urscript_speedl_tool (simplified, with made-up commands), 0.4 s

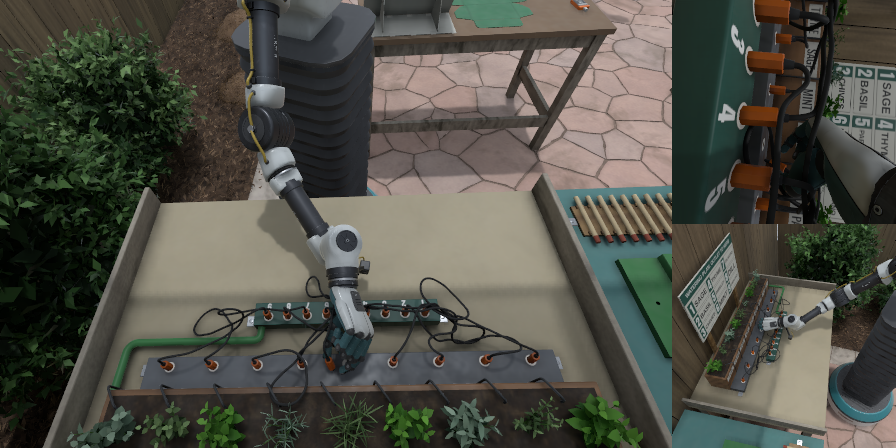R -29 695 157, -49 52 -70, 72 -21 -66, 15, tips 14 26 124, 15 68 125, 6 44 74, -10 40 66, -22 39 59. Base. Camera 758, -4 83 56, 100 4 0

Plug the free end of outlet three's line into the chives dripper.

speedl(in_tool([-0.001, -0.007, -0.003, 0.00, 0.00, 0.00]), a=5)
rq_move(214)
set_thumb([0.001, 0.001, 0.003])
set_index([0.000, 0.000, 0.000])
set_middle([0.000, 0.000, 0.000])
set_ring([0.000, 0.000, 0.000])
set_little([0.000, 0.000, 0.000])
set_base([0.000, 0.000, 0.000])
